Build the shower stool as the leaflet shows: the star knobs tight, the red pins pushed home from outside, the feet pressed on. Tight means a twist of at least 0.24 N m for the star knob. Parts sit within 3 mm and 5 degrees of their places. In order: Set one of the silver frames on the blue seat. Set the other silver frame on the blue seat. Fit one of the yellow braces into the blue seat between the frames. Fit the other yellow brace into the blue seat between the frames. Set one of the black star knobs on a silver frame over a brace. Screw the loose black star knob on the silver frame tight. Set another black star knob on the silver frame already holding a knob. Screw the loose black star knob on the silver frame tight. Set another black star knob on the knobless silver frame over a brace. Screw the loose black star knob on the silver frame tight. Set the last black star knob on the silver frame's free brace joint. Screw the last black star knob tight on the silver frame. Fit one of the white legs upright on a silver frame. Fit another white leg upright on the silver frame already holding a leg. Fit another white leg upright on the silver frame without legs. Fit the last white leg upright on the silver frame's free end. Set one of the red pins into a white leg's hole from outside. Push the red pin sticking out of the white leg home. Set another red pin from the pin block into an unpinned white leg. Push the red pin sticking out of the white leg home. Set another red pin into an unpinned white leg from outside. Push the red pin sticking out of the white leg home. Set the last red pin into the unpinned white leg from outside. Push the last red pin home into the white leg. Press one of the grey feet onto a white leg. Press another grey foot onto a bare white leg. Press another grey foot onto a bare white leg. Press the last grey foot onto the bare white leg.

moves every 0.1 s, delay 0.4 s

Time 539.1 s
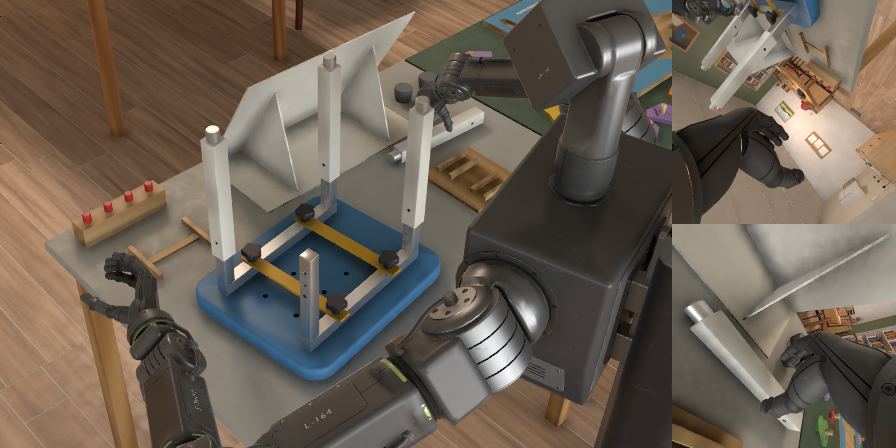C541 R554783662527594521437501578058t513504605i518575606m504575605r490575603l477577591e603711584 L420737493408497540460495409043t512489605i517433605m503433605r490433602l476431592e476711388

hold
hold
R500498499
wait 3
R500503498t500501500i500498500m500497500r500498500l500496501
R501508498t500503500i500496500m500495500r500496500l500494501
R501512498501500500500m500495500l500494500
R501514499t500503500i500496500m500495500r500496500l500496500
R500514499t500503500i500496500m500495500r500495500l500496500
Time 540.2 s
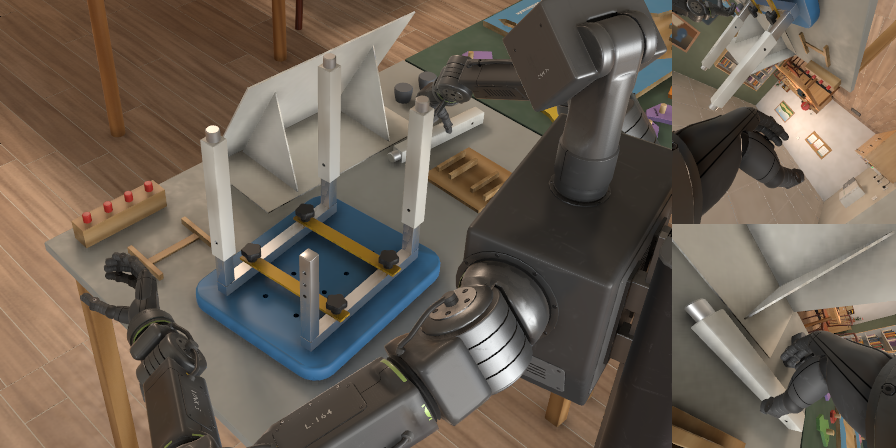C541 R554783662527594521437500578058t513504605i518575606m504575605r490575603l477577591e603711584 L420737493408497540460495409043t512489605i517433605m503433605r490433602l476431592e476711388

R501513499i500495500m500495500r500495500l500495500
R500512498t500503500i500495500m500495500r500495500
R501509499t500503500i500495500m500495500r500495500l500496500
Rt500504500i500495500m500495500r500494500l500496500
Rt500504500i500494500m500494500r500494500l500496500
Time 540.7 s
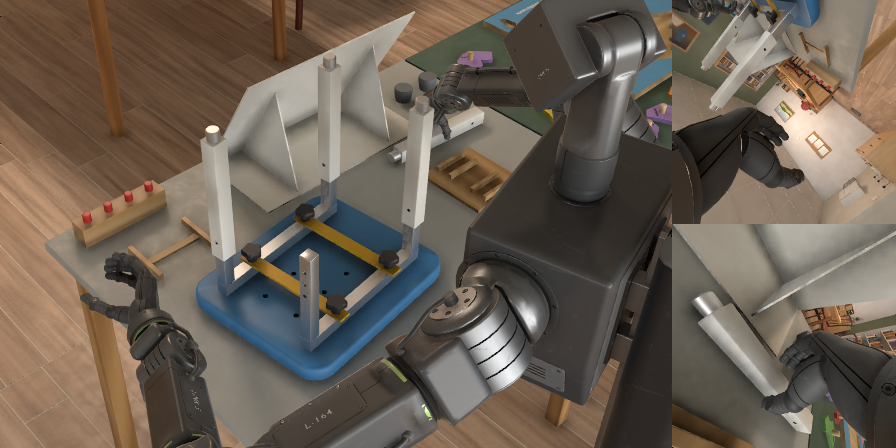C541 R554788662527594522437500578049t513508605i518569606m504568606r490569603l477569592e601714584 L420737493408497540460495409043t512489605i517433605m503433605r490433602l476431592e476711388

Rt500504500i500494500m500494500r500494500l500496500
Rt500505500i500494500m500494500r500494500l499496500
Rt500506500i500494500m500500499r500494500l499495500
Rt499506500i500494500r500494500l500495500
Rt500501500m500502500l500495500
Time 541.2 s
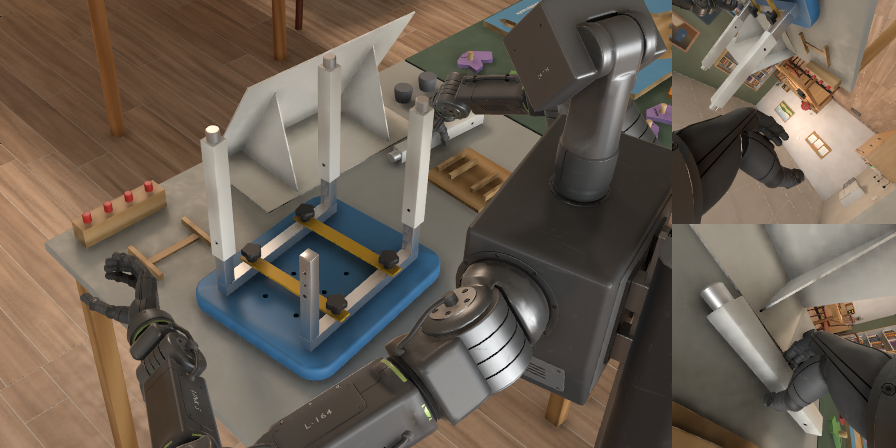C541 R554792662527594522437500578036t513512605i518561606m504560606r490561603l477562592e599716583 L420737493408497540460495409043t512489605i517433605m503433605r490433602l476431592e476711388

Rt500507499i500497499m500497500r500498499l500495500
Rt501513497i500495498m500495499r500497499
Rt501518496i499494498m500494499r500497499
R500494499t501516496i499493497 L496499496
R500483498 L488499491
